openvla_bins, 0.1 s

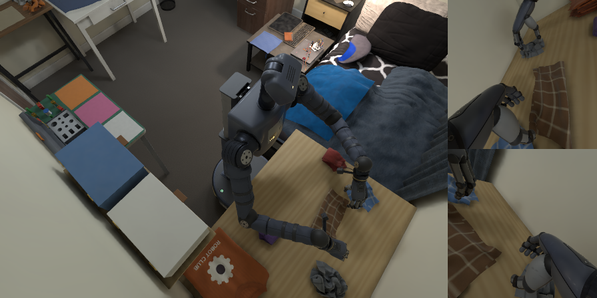R 510 460 1114, 11 46 88, 95 21 -23, 50, tips 15 14 124, 21 79 125, 4 79 125, -13 80 122, -27 82 109. L 638 252 1222, 3 45 89, -3 -89 46, 65, tips 15 -7 124, 21 -86 125, 4 -87 125, -12 -87 122, -28 -89 109. Base. Camera 1310, -3 -44 -90

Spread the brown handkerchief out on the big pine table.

124 129 127 128 129 129 133 128 128 128 128 128 128 128 128 128 128 128 128 128 128 128 128 126 128 128 132 136 171 128 128 128 128 128 128 128 128 128 128 128 128 128 128 128 128 128 128
